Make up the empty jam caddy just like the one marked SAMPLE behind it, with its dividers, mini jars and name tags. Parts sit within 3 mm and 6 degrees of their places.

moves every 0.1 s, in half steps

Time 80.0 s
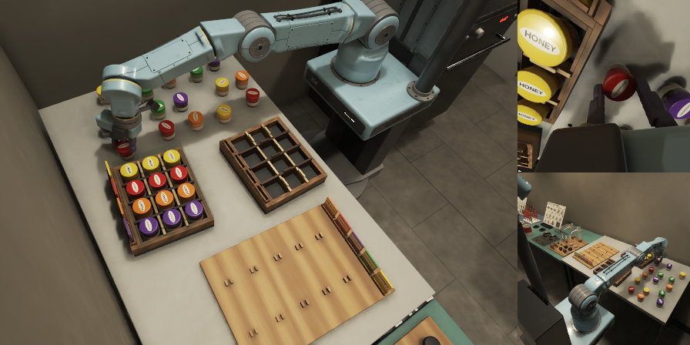C557 R434710396494598484407500536041e509650441

hold
hold
hold
hold
R500486500
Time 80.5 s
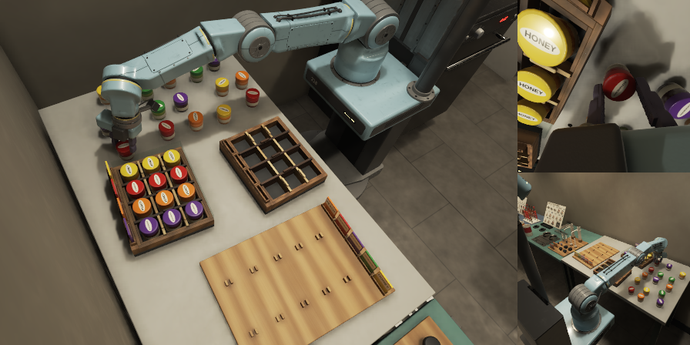C557 R434710396494598484407500536040e509650441

R500470500
R500448500
R501436498
R506430499500496500500
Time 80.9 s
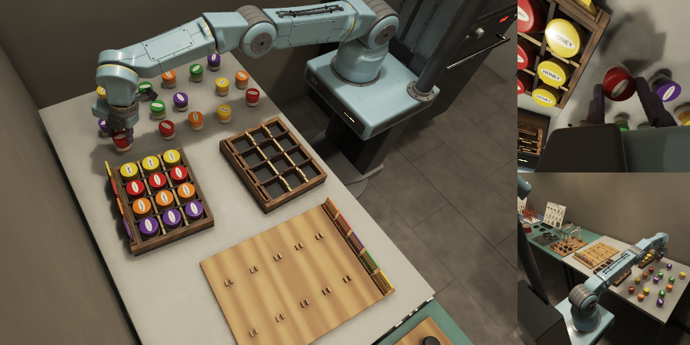C557 R434699396494598484407500536040e510647441

R513436502502490501500
R528454503503482500500
R539472501503476500500
R546482502504472501500
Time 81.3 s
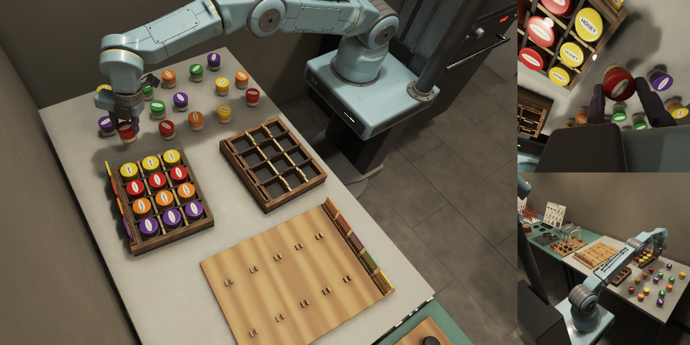C557 R440690396496599485402499522040e513633443

R548482503504470501500
R562484501503462500500
R580490502504450501500
R599492504504438501500
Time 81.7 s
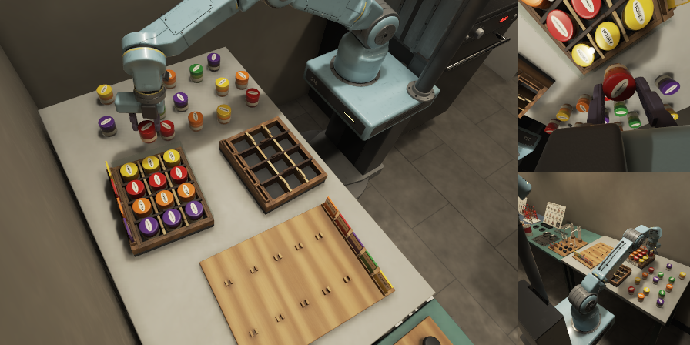C557 R453688397499599487400499495040e519616446

R614494505504428498500
R622500506504422498500
R627504507502420497500
R631508505501418496500
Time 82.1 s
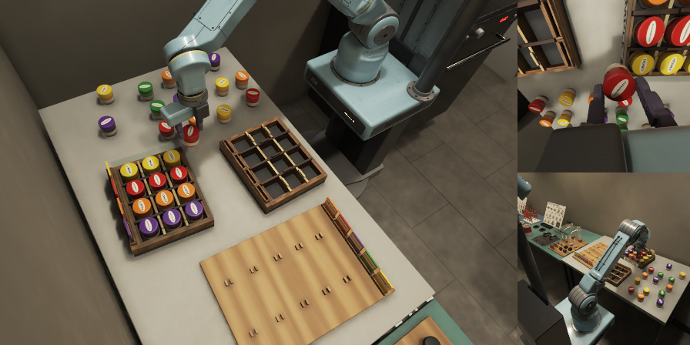C557 R479688398507599491419500442040e528600452

R628512505499418494500
R625514506496422495500
R616516504495432494500
R602518504496448495500
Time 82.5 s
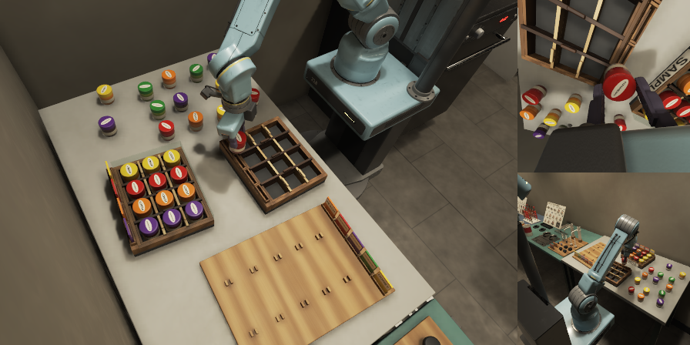C557 R506690399514599495464501407040e534592456

R566516502498472496500
R534512501
R514508501
R507504500
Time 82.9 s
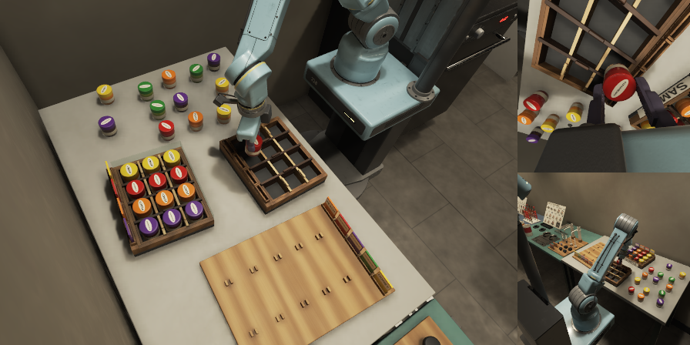C557 R516693399517599496476500403040e536591456

hold
hold
R500500500
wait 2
R500506500500498500500
R500516500
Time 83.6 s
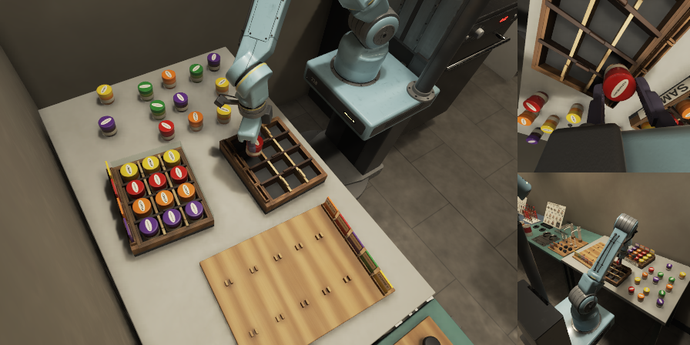C557 R516694399517599496476500403040e535591456

R500530500503500500500
R500538500
R501544498500500500500
R500542500
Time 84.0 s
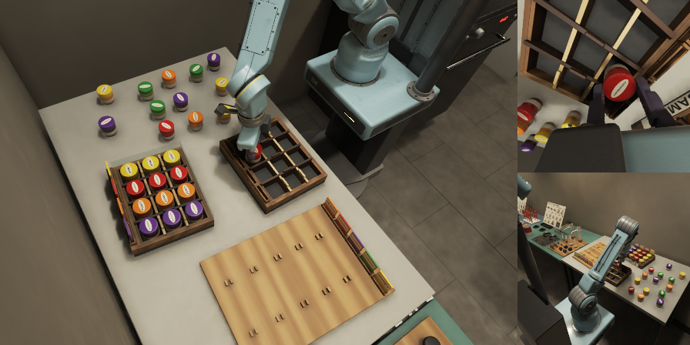C557 R516703399517598497476501403040e532595453

R500532500
R500518500
R502510501
R500508500500500500510
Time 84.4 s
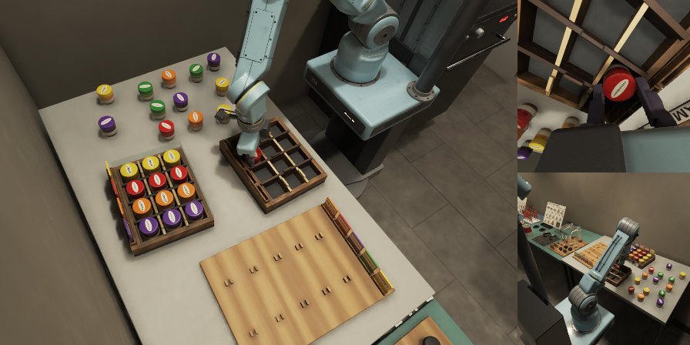C557 R516707399517599497476501403040e530598452

R500504500500500500509
hold
hold
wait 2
R500490503
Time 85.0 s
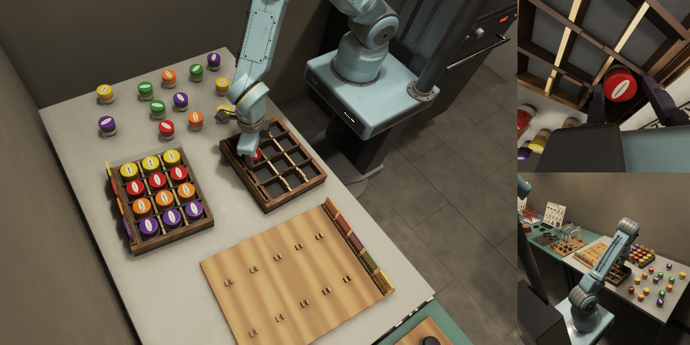C557 R516707399517599497476501403050e530598452

R499480504
R492470504502508501500
R480466503502518504505
R455470507505538506500
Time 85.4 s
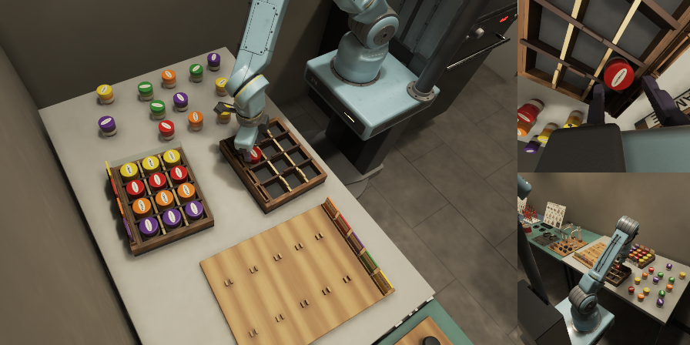C557 R515703400516599497472502404050e533594453

R431480509509560512500
R414488508509574514500
R407490508506582515500
R404496511504584515500
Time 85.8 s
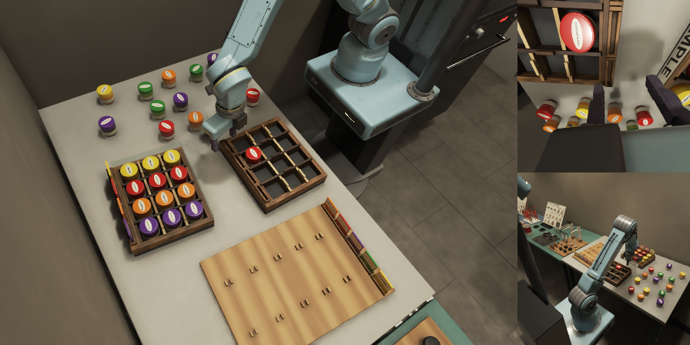C557 R497698402505600497426502433055e535594450

R404500511502582517500
R403500510498584519500
R403502510494584518500
R406502510492582517500
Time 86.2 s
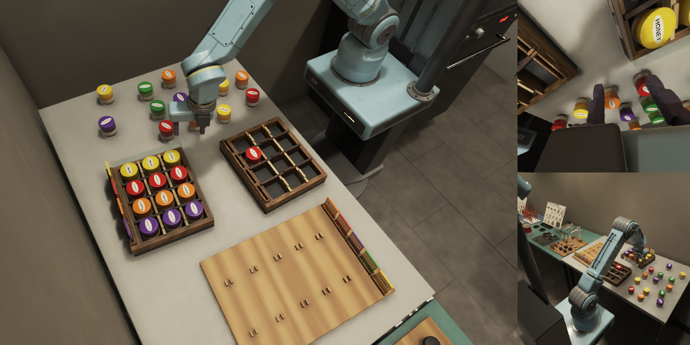C557 R479698404492600498402492481055e533598445

R403504510490584517500
R403504510487584518500
R403506510484582518500
R403506510481582518500
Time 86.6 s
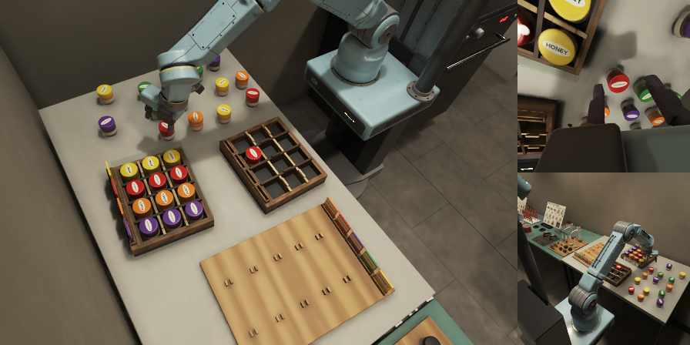C557 R456699407477597499416481550055e529607439

R406506510478580519500
R406508510476578519500
R404510511472578517500
R407510511470576517500
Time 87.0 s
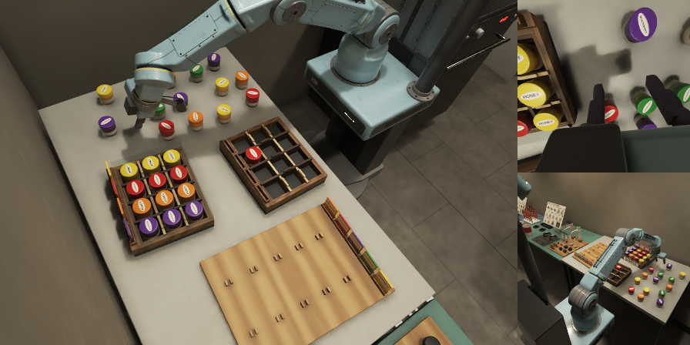C557 R438700409465594500455483588055e524619435

R413508510472568517500
R424508508479550512500
R437512508487530508500
R452510507494514505500
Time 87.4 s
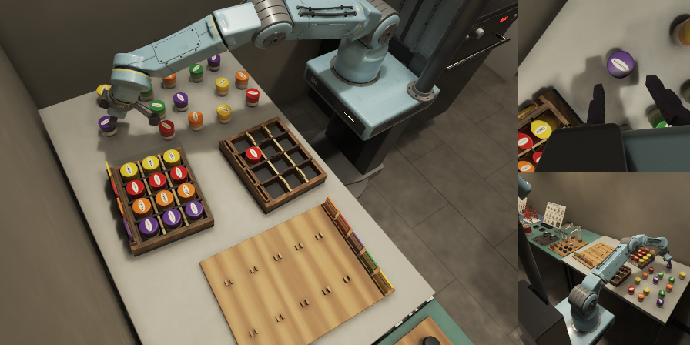C557 R418702411456590501500499600055e516635435

R469510502
R483506502
R492504501
hold
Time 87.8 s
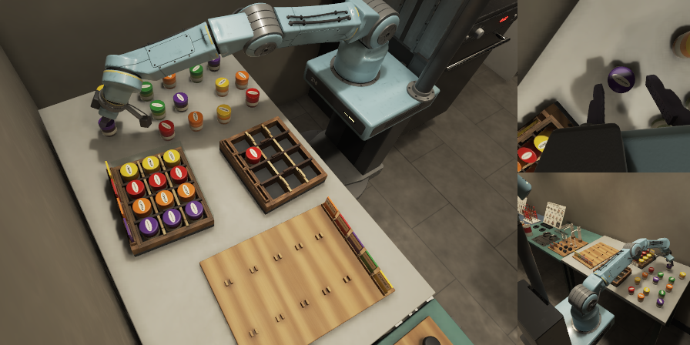C557 R414703412455589501502499600055e513642437

hold
hold
R500500500
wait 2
R499514502498500499500
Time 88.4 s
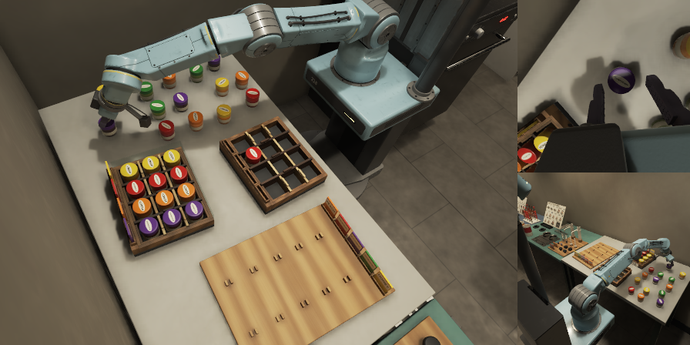C557 R414703412455589501502500600055e513643437

R499526502
R497530500
R500524500499500502500
R500518503
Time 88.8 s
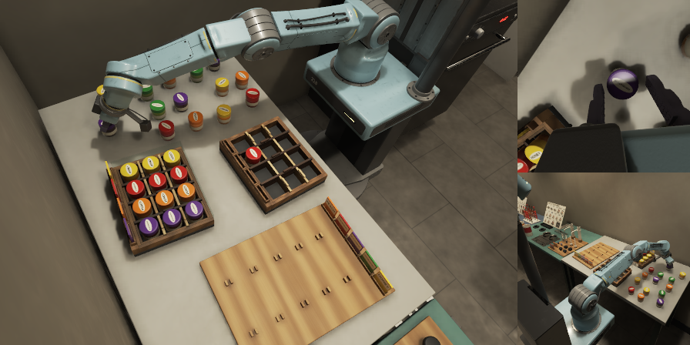C557 R413708412455589501502500600054e512646437

R501510506
R499504504
hold
R500500500500500500479
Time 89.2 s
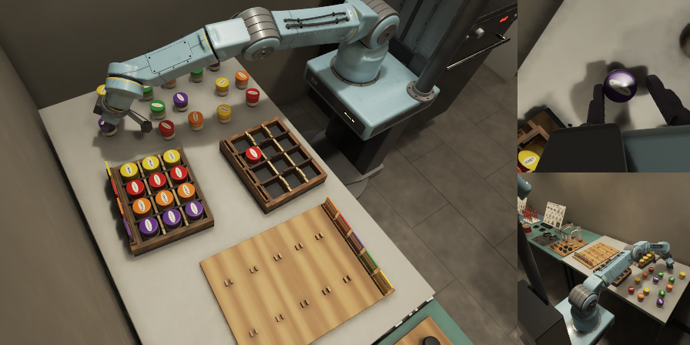C557 R413710413454589500502501600055e512646437

hold
hold
hold
R500502500
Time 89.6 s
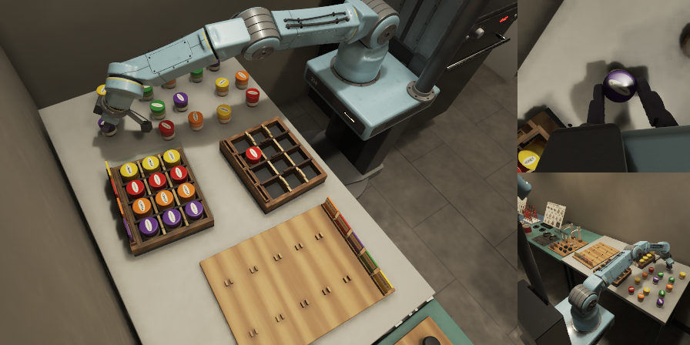C557 R413710413454589500502501600041e512645437

hold
hold
R500502500500500500490
hold
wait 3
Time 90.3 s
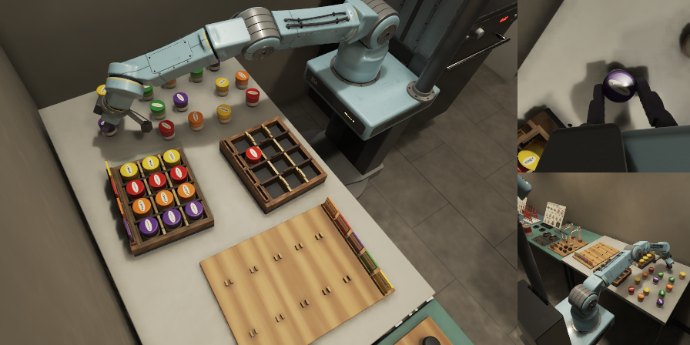C557 R413710413454589500502501600040e512645437

R500488500
R504472498
R518448493501494498500
R534434488502488497500
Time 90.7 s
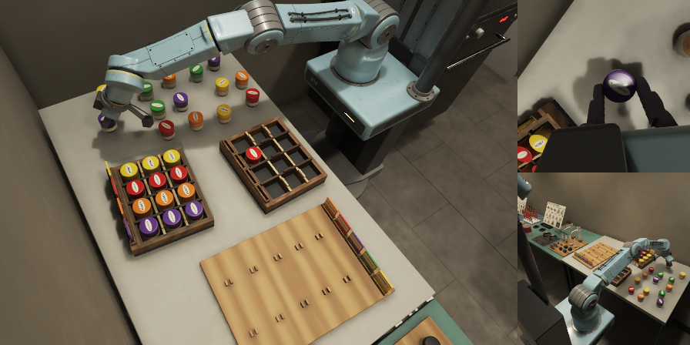C557 R416703412455589499499500600040e514640437

R561440478502480494500
R585452469503472492500
R603462462503466492500
R613470459503462492500
